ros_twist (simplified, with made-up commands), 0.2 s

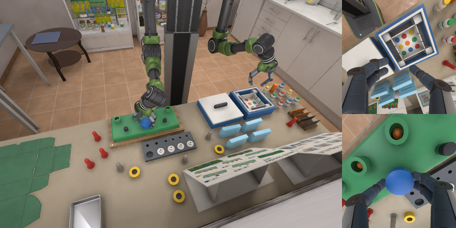R 551 -273 94, 0 0 -100, 34 94 0, 51, tips 0 -34 145, 12 34 147, -12 34 147. L 397 390 217, 0 0 -100, 37 93 0, 44, tips 0 31 145, 12 -30 147, -12 -30 147. Base. Camera 1077 -209 814, -62 9 -78, 9 99 4

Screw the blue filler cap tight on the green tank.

right_twist: {linear: {x: 0.000, y: 0.002, z: -0.001}, angular: {x: 0.00, y: 0.00, z: 0.55}}
right_gripper: {position: 0.055}
right_thumb: {thumb_x: 0.000, thumb_y: -0.022, thumb_z: 0.002}
right_index: {index_x: 0.000, index_y: 0.019, index_z: 0.001}
right_middle: {middle_x: 0.000, middle_y: 0.020, middle_z: 0.001}
left_twist: {linear: {x: -0.002, y: 0.000, z: 0.001}, angular: {x: 0.00, y: 0.00, z: 0.00}}
left_gripper: {position: 0.044}
left_thumb: {thumb_x: 0.000, thumb_y: 0.000, thumb_z: 0.000}
left_index: {index_x: 0.000, index_y: 0.000, index_z: 0.000}
left_middle: {middle_x: 0.000, middle_y: 0.000, middle_z: 0.000}
cmd_vel: {linear: {x: 0.000, y: 0.000}, angular: {z: 0.00}}
